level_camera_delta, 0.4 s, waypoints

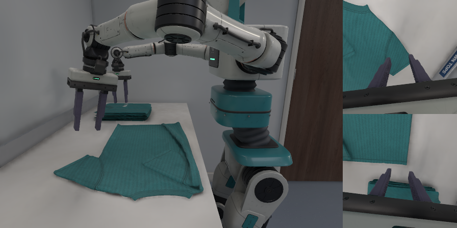R -283 246 1206, 3 100 0, -100 3 2, 50. L -254 208 632, -21 98 0, -81 -17 -56, 51. Base. Camera 399, 0 26 97, 100 -1 0

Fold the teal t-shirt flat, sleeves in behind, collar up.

R498519497500500500500 L529525517499502499500 B500500500
